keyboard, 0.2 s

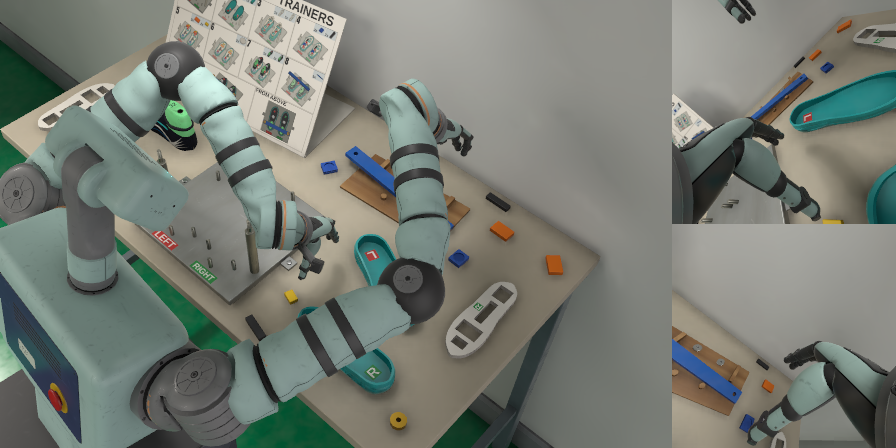R 184 975 953, 0 100 0, 81 0 59, 81, tips 13 -10 103, 18 89 104, 3 90 105. L -24 1113 850, 0 100 0, -54 0 -84, 81, tips 13 10 103, 18 -89 104, 3 -90 105. Base. Camera 1195, 1 77 64, 100 -1 0

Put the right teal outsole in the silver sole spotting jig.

R> d1 s2 L> d1 s1 B -16 -30 -5.8
